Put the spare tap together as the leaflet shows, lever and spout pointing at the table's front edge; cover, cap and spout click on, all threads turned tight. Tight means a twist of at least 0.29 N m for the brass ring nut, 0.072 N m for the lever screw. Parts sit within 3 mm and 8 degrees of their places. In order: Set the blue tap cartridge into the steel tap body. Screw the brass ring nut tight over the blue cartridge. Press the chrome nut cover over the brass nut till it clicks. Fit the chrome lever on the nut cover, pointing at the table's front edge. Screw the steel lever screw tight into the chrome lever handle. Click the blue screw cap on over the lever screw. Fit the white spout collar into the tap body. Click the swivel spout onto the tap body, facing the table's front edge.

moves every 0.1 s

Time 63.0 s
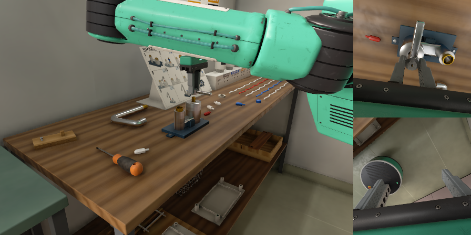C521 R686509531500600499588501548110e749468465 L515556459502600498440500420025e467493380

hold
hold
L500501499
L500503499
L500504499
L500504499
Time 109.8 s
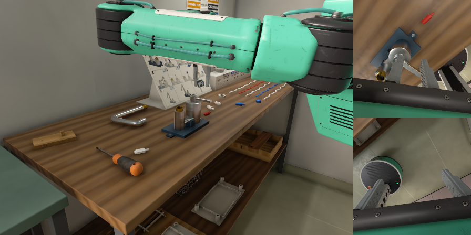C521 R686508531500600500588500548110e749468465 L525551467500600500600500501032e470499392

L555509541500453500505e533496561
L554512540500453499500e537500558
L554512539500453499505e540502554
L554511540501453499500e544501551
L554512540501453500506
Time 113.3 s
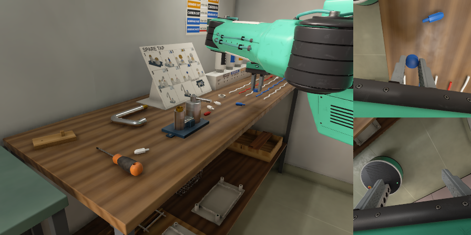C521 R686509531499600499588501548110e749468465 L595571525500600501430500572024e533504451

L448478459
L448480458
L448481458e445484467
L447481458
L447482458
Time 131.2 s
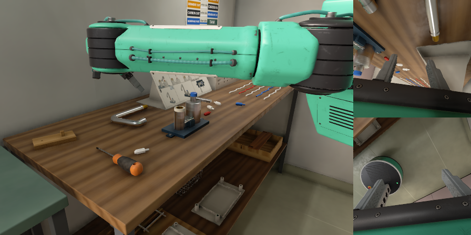C521 R686509532500600499588501548110e749468465 L462561482555578530452500588060e466509380

L479539523512459483500
L485534515510469488500
L493520507507483494500
L498508502503493498500
hold
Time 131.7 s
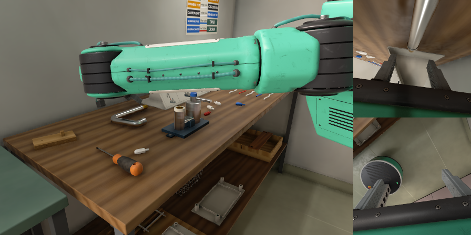C521 R686509531500600499588501548110e749469465 L456573488549564559423501564060e465521371

hold
hold
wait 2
L501500499
hold
hold
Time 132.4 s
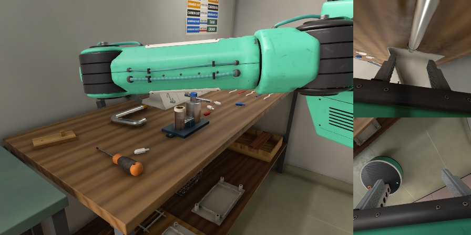C521 R686509531500600499588501548110e749469465 L456573488549565559423501564060e465521371

hold
L500511500501502500484
L499522500501503500500
L500526500500502500500
L500522499
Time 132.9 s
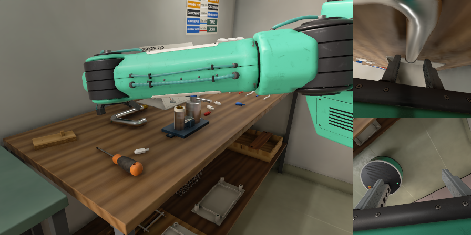C521 R686509531500600499588501548110e749469465 L456582488551564557425500566044e466525373

L501513499
L500503499500500501460
L500499499500500501460
L500499499500500500475
hold
L501497499
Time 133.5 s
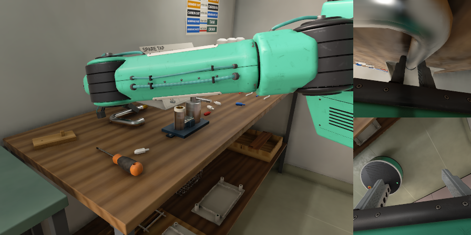C521 R686509531500600499588501548110e749469465 L456584488550565557425500566023e466526374

L501487499
L500472499500500501500
L500455498496500505500
L500443497490500509500e498459502
Re499497502 L501438494483499514500e500448509
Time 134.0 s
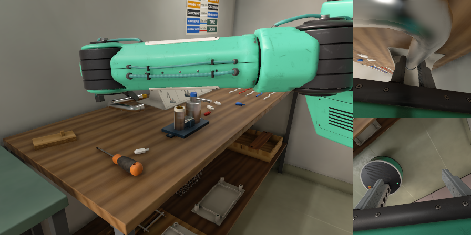C521 R685508531500600500588500548110e749468465 L456568488546571553425499566023e465516372

L505437489478499519500
L515442479476498522500
L525448470475498522500
L536461460475498521500
L544472454475499521500e509461503
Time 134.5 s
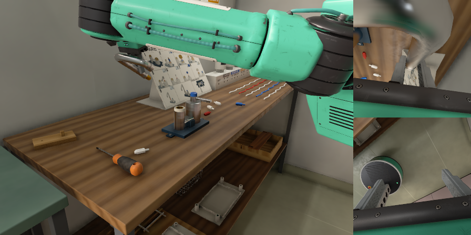C521 R686509531500600499588501548110e749468465 L463542479517596522423499563023e467490373

L547482451474499521500e511465507
L548487450474498521500e513468514
L550492450474498521500e515471520
L550497450474499520500e517474526
L546509453474498519500e523471534
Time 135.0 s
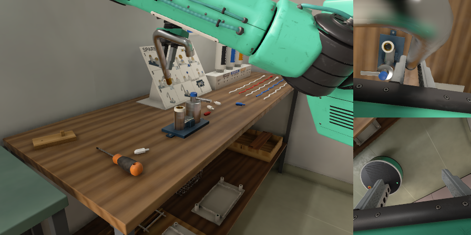C521 R686509531500600499588501548110e749468465 L492534452477594473421498561023e473473379

L538520460475498517500e525478541
L522527475481498513500e518495538
L507529489488499508500e510508530
L500520496
L500507498
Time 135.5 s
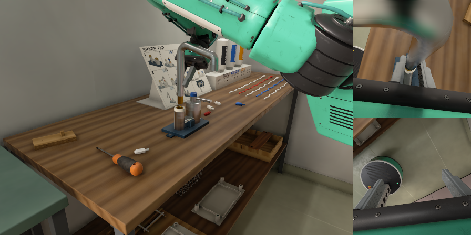C521 R686509532500600499588501548110e749468465 L502546441461576448420500560023e480470395

hold
L501499498
L500499499499500500500
L499501499
L499503499498500501500
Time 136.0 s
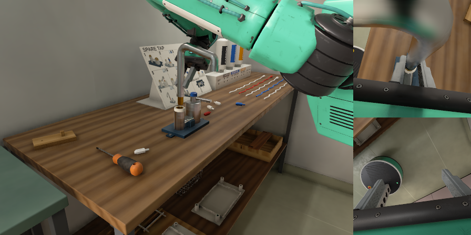C521 R686509532500600499588501548110e749468465 L502546441461575447420500560023e480470395

L499504499
L500504499499501501500
L500504499
L500504498499500500500
L499505498
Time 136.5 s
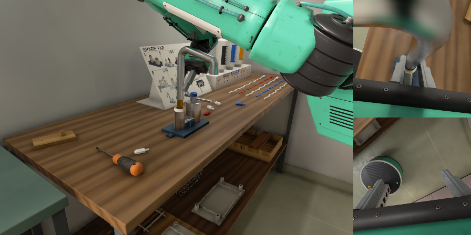C521 R686509531500600499588501548110e749468465 L502549441459574446420500560023e481471397

L499505499
L500505499
L500504499
L500504498
L500505498
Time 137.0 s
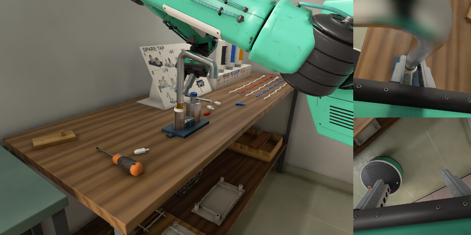C521 R686509531500600499588501548110e749468465 L502552441459574446420500560023e480473398

L500505498
L500505498
L500505498
L500505498
L500505499
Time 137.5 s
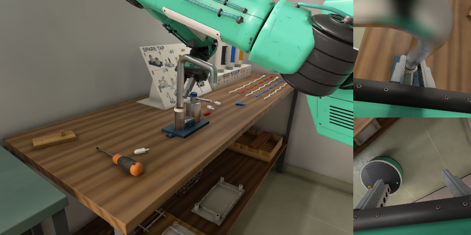C521 R686509531500600499588501548110e749468465 L502555441459574446420500560023e480475399

L500505499
L500505498
L500499499
hold
hold
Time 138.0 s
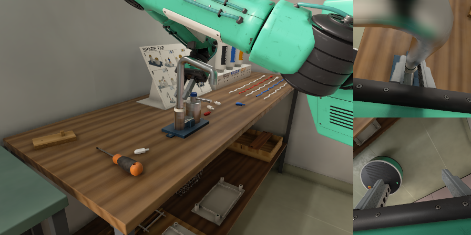C521 R686509531500600499588501548110e749468465 L502556441459573446420500560023e480475399

hold
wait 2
L500502498
L500504498
L500506498
L500508498
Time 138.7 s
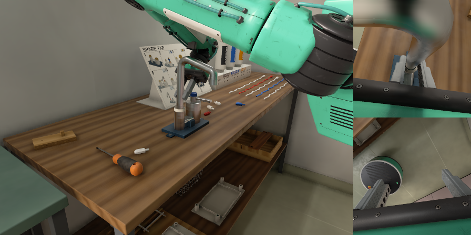C521 R686509531500600500588501548110e749468465 L502556441459573446420499560023e480475400

L500509498
L501508499501500499510
hold
hold
hold
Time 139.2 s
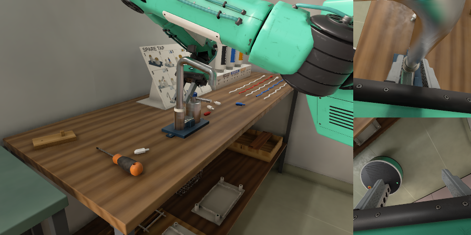C521 R686509532500600499588501548110e749468465 L502559442459573446420500560033e480477400

hold
hold
hold
hold
hold
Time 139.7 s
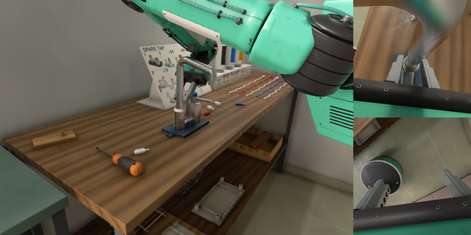C521 R686509532500600499588501548110e749468465 L502558441459574446420500560033e480477400

hold
L499500498
hold
L499500499
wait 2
L504490504500500500520
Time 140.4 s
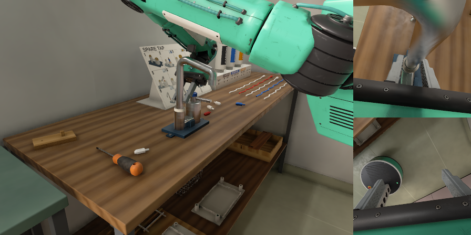C521 R686509531500600499588501548110e749468465 L502559441459574446420500560033e480477400

L510480511
L516469519
L522464525501500498500e523476517
L528466533508500493500e523471511
L532470539516500487500e514480503
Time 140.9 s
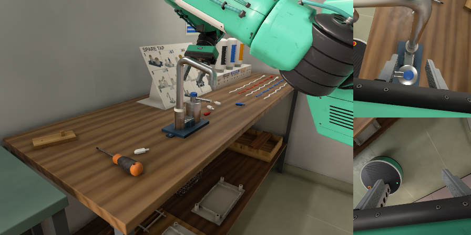C521 R686509532500600499588501548110e749468465 L513542456464580452420500560053e488467406

L532475539519500485500e505491499
L529479537519500486500e502497500
L524484530515500488500e501500502
L518488521511500491500
L510493511506500495500
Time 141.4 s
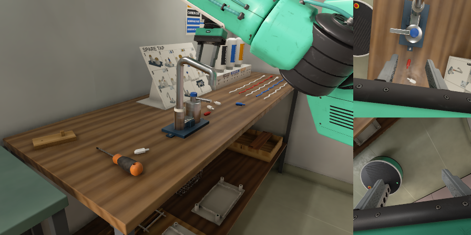C521 R686509532500600499588501548110e749468465 L526533473482595476420500560053e490464406

hold
hold
hold
hold
hold
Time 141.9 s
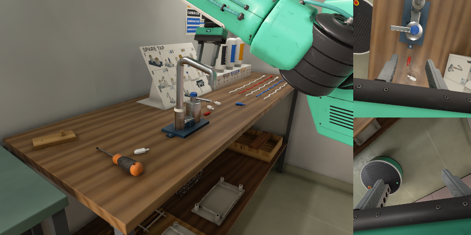C521 R686509531500600499588501548110e749468465 L526533473482596477420500560053e490464406

hold
hold
hold
hold
hold
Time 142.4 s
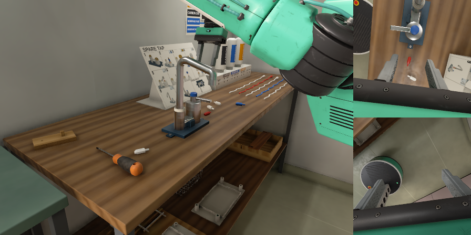C521 R686509531500600499588501548110e749468465 L526533473482596477420500560053e490464406

done
